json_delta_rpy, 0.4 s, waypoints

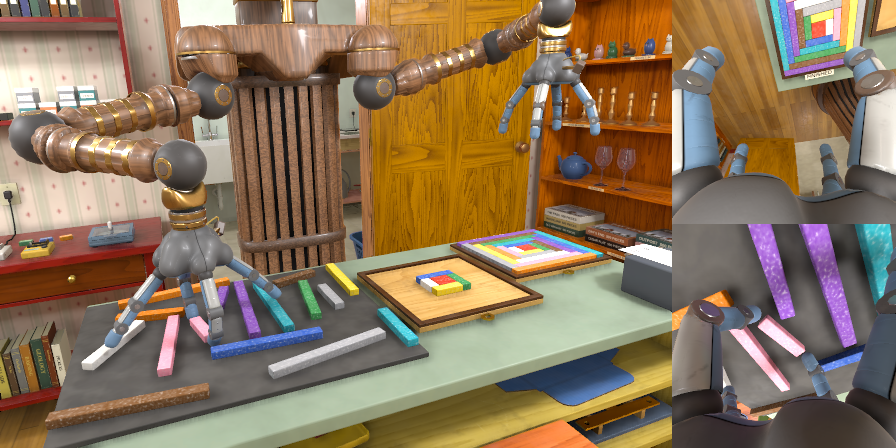R 656 -344 28, 0 0 -100, 97 26 0, 93, tips 0 -56 179, 146 0 158, 0 56 179, -145 0 158. L 465 553 297, 0 0 -100, 57 -82 0, 195, tips 0 110 179, 110 0 179, 0 -110 179, -110 0 179. Camera 1461 -349 418, -91 30 -27, 32 95 -4

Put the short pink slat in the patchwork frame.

{"right": {"position": {"x": -0.3, "y": -0.8, "z": -0.4}, "grip": 0.43, "thumb": {"thumb_x": 0.0, "thumb_y": 5.0, "thumb_z": 0.0}, "index": {"index_x": 0.1, "index_y": 0.0, "index_z": -0.1}, "middle": {"middle_x": 0.0, "middle_y": -5.0, "middle_z": 0.0}, "ring": {"ring_x": 0.2, "ring_y": 0.0, "ring_z": 0.2}}}
